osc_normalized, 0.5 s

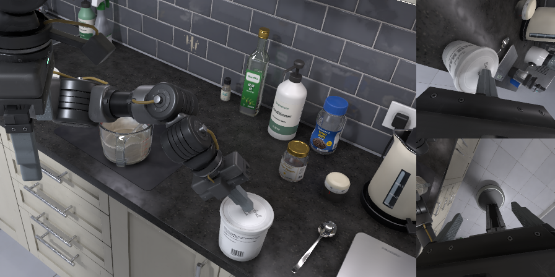R 386 6 1340, 0 0 -100, 0 -100 0, 110. L 744 152 1035, 66 -18 -73, 71 -19 68, 0. Camera 488 -435 1679, 20 77 -61, 98 -18 10

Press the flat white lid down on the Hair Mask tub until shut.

[0.000, 0.001, 0.000, 0.000, 0.000, 0.001, -1.00, -0.061, 0.017, 0.220, 0.010, -0.001, 0.002, 0.27]
